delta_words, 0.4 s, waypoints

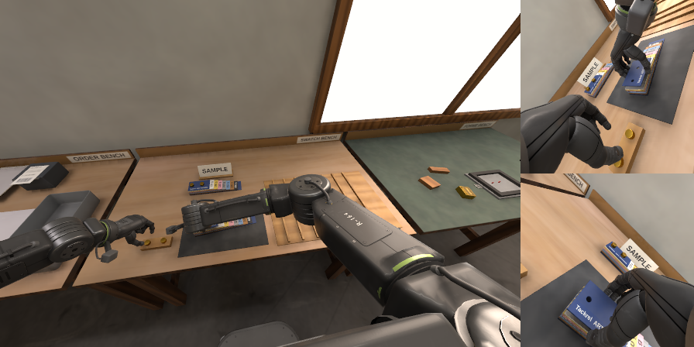R -209 577 329, -4 100 -1, -26 0 97, 52, tips 13 6 104, 18 71 105, 4 71 105, -11 71 102, -23 67 92. L -360 530 249, 1 100 0, -35 0 -94, 17, tips 13 -19 104, 13 -60 105, 5 -37 63, -8 -34 56, -18 -33 51. Base. Camera 625, 0 71 71, 100 0 0

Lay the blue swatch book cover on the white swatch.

R right 2 away 1 close 15t500504500i500498500m500499500r500500500l500500500 L right 0 tipaway 0t500500500i500500500m499500500r500500500l500500500
